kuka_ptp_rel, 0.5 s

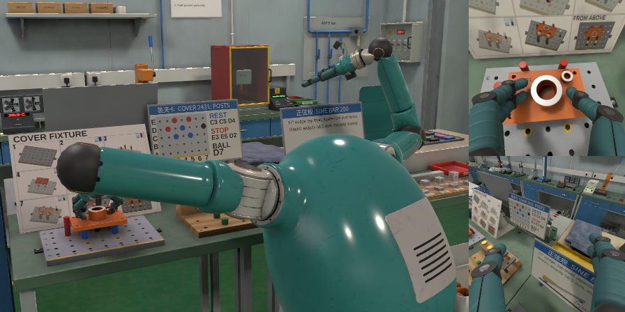R joints 31 89 70 113 96 -96 102, 405 -424 403, 88 21 -42, 28 -96 11, 126, tips 0 -75 146, 12 74 147, -12 74 147. L joints 122 99 -99 114 -94 36 -68, 595 294 82, 61 -29 -74, -44 -90 -1, 60, tips 0 39 145, 12 -38 147, -12 -38 146. Torso joints 378. Base. Camera -642 956 547, 70 -67 -23, -70 -72 -1

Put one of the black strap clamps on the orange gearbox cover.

R: PTP_REL {A1 -0.01, A2 -0.04, A3 -0.02, A4 -0.02, A5 -0.02, A6 0.01, A7 -0.05}
L: PTP_REL {A1 4.56, A2 -0.87, A3 2.56, A4 2.49, A5 0.26, A6 6.49, A7 4.72}
L: GRIP(51.9)
L: SET_thumb({thumb_x 0.0, thumb_y -4.5, thumb_z 0.0})
L: SET_index({index_x 0.0, index_y 4.9, index_z 0.0})
L: SET_middle({middle_x 0.0, middle_y 4.9, middle_z 0.0})
